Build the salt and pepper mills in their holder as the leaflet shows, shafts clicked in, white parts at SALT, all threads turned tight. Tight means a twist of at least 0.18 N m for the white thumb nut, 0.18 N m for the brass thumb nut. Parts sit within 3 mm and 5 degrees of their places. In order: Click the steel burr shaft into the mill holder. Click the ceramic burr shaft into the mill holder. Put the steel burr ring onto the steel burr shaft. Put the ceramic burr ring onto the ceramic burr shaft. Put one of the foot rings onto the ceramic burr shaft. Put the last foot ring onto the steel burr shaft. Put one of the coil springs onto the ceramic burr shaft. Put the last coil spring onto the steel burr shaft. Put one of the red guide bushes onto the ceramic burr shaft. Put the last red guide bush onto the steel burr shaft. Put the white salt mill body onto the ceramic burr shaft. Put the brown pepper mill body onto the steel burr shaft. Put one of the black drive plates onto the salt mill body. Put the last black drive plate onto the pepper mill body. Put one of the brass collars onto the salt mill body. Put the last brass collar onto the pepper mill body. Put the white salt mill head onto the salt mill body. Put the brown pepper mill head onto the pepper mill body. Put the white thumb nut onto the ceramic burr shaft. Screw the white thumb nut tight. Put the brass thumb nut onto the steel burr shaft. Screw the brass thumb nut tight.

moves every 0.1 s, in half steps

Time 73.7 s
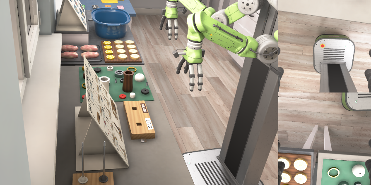C531 R555668700500600500528500404126t518426647i518574647m482574647r482426647e615631660 L567668565500600500472500596126t518574647i518426647m482426647r482574647e641627565

R502498501 L502500501
R489502507t500506500i500494500m500494500r500506500
R470510519t500512500i500489500m500489500r500511500e474500518
R450520533t500511500i500489500m500489500r500511500e458494527
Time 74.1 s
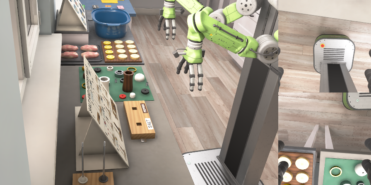C531 R551669703500600500528500404115t518435647i518565647m482565647r482435647e612631662 L567668565500600500472500596126t518574647i518426647m482426647r482574647e641627565

R436524543t500509499i500489499m500489499r500511499e445494535
R437522543t500506500i500489500m500489500r500511500e447500536
R452516534t500505500i500489500m500489500r500511500e458502527
R472508519t500505500i500488500m500488500r500512500 L503498499
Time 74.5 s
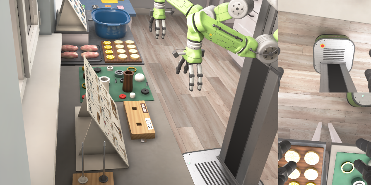C531 R540674711501600499528499404096t518442647i518554647m482554647r482446647e601630669 L567668566500600500472500596126t518574647i518426647m482426647r482574647e641627565

Rt500507500i500489500m500489500r500511500
Rt500508500i500489500m500489500r500511500
Rt500508500i500495500m500495500r500505500
Rt500509500i500495500m500495500r500505500
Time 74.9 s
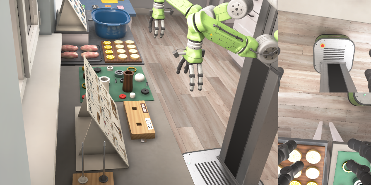C531 R538674711500600500528500404074t518452647i518542647m482542647r482458647e600631670 L567668565500600500472500596126t518574647i518426647m482426647r482574647e641627565

Rt500509500i500496500m500496500r500504500
Rt500499500i500498500m500498500r500502500
Rt500508499i500483497m500483497r500517497 B503503497
Rt500503500i500499500m500499500r500501500 B509511490
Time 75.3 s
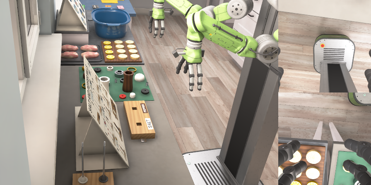C531 R538674711500600500528500404065t518457647i518537646m482537646r482463646e600631670 L567668565500600500472500596126t518574647i518426647m482426647r482574647e640627564

Rt500509499i500491499m500491499r500509499 L501500496 B517522480
Rt500501500i500507501m500507501r500493501 B525532471
R496496488 B532539464
B537545458
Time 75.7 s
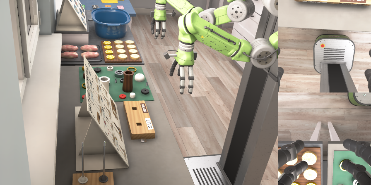C531 R540674706500600500520500402057t518463646i518535646m482535646r482465646e598631659 L558667558500600500480500598126t518574647i518426647m482426647r482574647e630627551

B540549454
Rr500499500 B541550453
B541549454
B538546457
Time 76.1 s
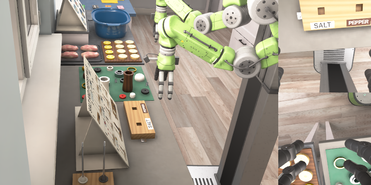C531 R541674693500600500505500400060t518462646i518538647m482538647r482462647e593631641 L536668544500600500495500600126t518574647i518426647m482426647r482574647e610627530

B534541461
B527534468
B520526476
B512515486
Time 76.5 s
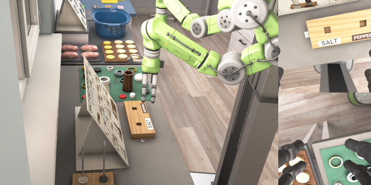C531 R541674686500600500497500400060t518462646i518538647m482538647r482462647e588631629 L523668538501600500504500600126t518574647i518426647m482426647r482574647e594627516

hold
hold
hold
hold
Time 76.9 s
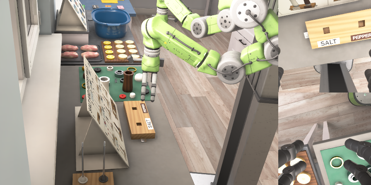C531 R542674687500600500496500400060t518462646i518538647m482538647r482462647e587631628 L523668540500600500504500600126t518574647i518426647m482426647r482574647e593627515

hold
hold
hold
hold
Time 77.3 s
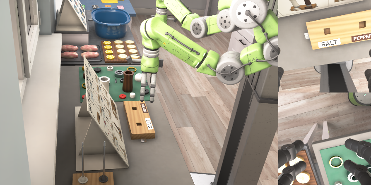C531 R541674686500600500496500400060t518462646i518538647m482538647r482462647e587631628 L522668539500600500504500600126t518574647i518426647m482426647r482574647e592627515

hold
hold
R503492499e500494500 L503492499e500494500
R501478498e500478500 L501478498e500478500
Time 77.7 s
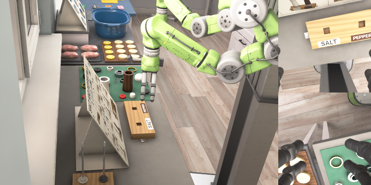C531 R541673687500600500496500400060t518462646i518538647m482538647r482462647e587630628 L523667539500600500504500600126t518574647i518426647m482426647r482574647e592626515

R501460498e500462500 L501462498e500462500
R501450498e500454500 L501452498e500454500
R503448499e500452500 L503450499e500452500
R503456499e500456500 L503456499e500456500
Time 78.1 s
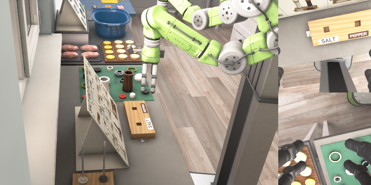C531 R541664687500600500496500400060t518462646i518538647m482538647r482462647e587621628 L522658539500600500504500600126t518574647i518426647m482426647r482574647e592617515

R503470499e501468498 L503470499e500468500
hold
hold
hold
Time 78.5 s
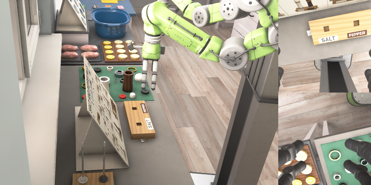C531 R541661687500600500496500400060t518462646i518538647m482538647r482462647e587617628 L523654539500600500504500600126t518574647i518426647m482426647r482574647e592613515

hold
hold
L486488480500488500500t500496500i500504500m500504500r500496500
L468478461500474500500t500490500i500510500m500510500r500490500
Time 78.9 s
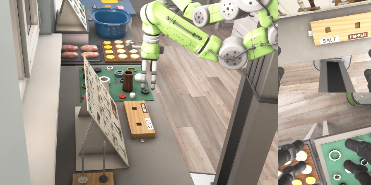C531 R541660687500600500496500400060t518462646i518538647m482538647r482462647e587617628 L520653537500600500498500600126t518572647i518428647m482428647r482572647e591613515

L453472449500466500500t500488500i500512500m500512500r500488500e459494507
L448472445500464500500t500490500i500511500m500511500r500489500
L446470442499462502500t500493500i500511500m500511500r500489500
L446470442499462502500t500494500i500511500m500511500r500489500
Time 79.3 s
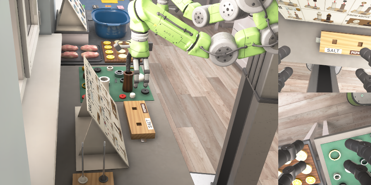C531 R541660687500600500496500400060t518462646i518538647m482538647r482462647e587617628 L509647525501600500471500596100t518559647i518443647m482443647r482557647e582610516

L448470443499462502500t500495500i500511500m500511500r500489500
L448468443499462502500t500494500i500511500m500511500r500489500
L448470443499462502500t500493500i500511500m500511500r500489500
L448470443499462502500t500492500i500511500m500511500r500489500
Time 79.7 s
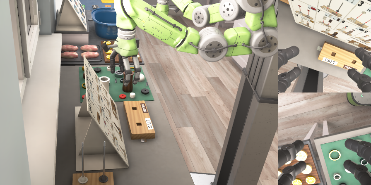C531 R541660687500600500496500400060t518462646i518538647m482538647r482462647e587617628 L499642515500600501449500586082t518552647i518454647m482454647r482546647e571606514

L449470441499462502500t500492500i500512500m500512500r500488500
L453474441499462502500t500491500i500512500m500512500r500488500
L460478439497462501500t500491500i500512500m500512500r500488500
L466480436497462501500t500491500i500512500m500512500r500488500
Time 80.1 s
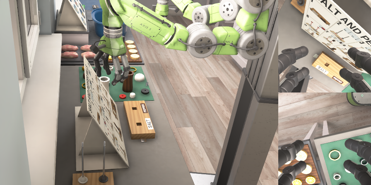C531 R541660687500600500496500400060t518462646i518538647m482538647r482462647e587617628 L487636501501600500425500566055t518540647i518469647m482469647r482531647e560601510

L473484433499462502500t500489500i500507500m500506500r500493500e466480475
L481488429499462502500t500488500i500506500m500506500r500494500e474480471
L489494426499464502500t500487500i500504500m500504500r500496500e482482472
L498500425499464502500t500497499i500506499m500506499r500494499
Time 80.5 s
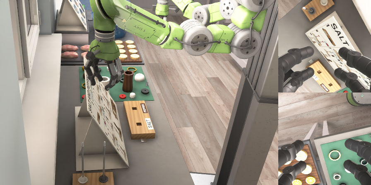C531 R541660687500600500496500400060t518462646i518538647m482538647r482462647e587617628 L483634486500600500410500543033t518526647i518477647m482477647r482523647e554597505

R503498499 L505504421499462502500t500488496i500520493m500520493r500480493
L513510422499464502500t500498499i500502499m500502499r500498499
L515508435497472501500t500490498i500509497m500509497r500491497
L515510452498480499500t500501502i500490503m500490503r500510503
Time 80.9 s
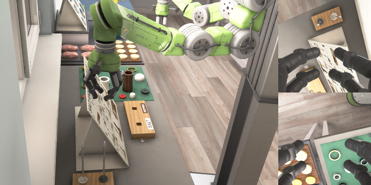C531 R541660686500600500496500400060t518462646i518538647m482538647r482462647e587617628 L484636473500600500403500522019t518521645i518486644m482485644r482514644e553598498

L518522451500480500500
L520538445500478500500
L515548459497484501500
L510548478497492501500t500501500
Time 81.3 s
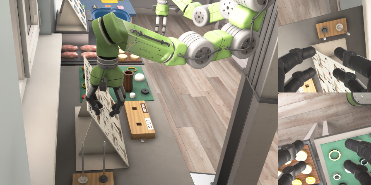C531 R541660686500600500496500400060t518462646i518538647m482538647r482462647e587617628 L487643463500600500400500509027t518521647i518479646m482478646r482521646e554603494

L505530491500496500500
L503510497500498500500
L502498501
hold
